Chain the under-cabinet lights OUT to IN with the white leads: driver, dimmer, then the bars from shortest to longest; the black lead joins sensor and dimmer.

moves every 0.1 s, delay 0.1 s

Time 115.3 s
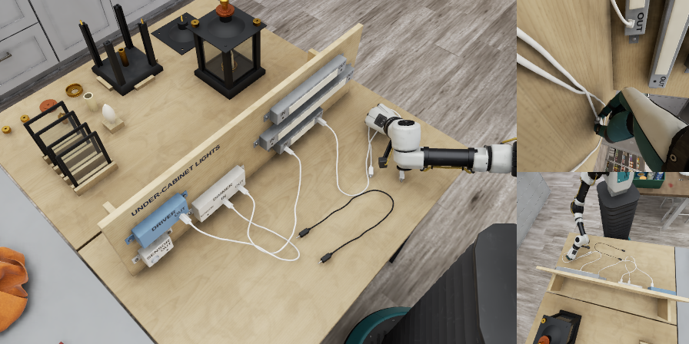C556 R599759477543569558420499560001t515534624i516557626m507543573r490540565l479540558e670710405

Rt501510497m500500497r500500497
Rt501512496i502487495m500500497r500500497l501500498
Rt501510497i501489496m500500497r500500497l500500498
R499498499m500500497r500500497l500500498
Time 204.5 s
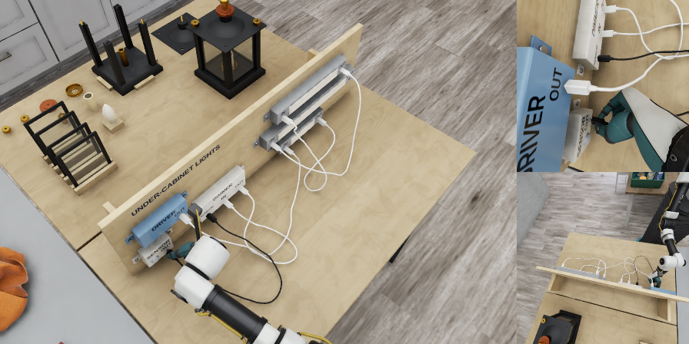C556 R449747357419558508553568550001t515535624i516557625m506545563r490543556l478542551e530710282

R488495504t508532485
Rt508531485
R490496502
Rt505532484
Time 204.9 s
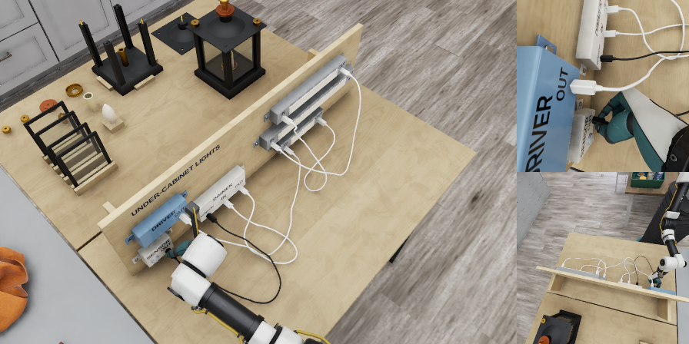C556 R448747357419558508554568550000t514536623i516557625m506545563r490543556l478542551e528709282

hold
hold
hold
R492496501
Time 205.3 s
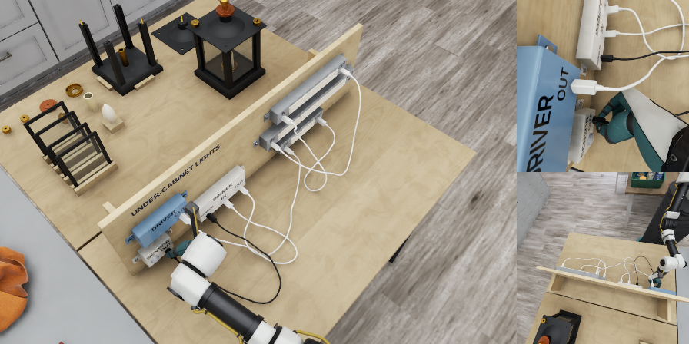C556 R448747358419558508554568550000t513537623i516558625m506545563r490543556l478542551e528709282

R497497499
R502499498t505524490i505473487
R502499498t501509497i501490497
Rt499499500i500501500
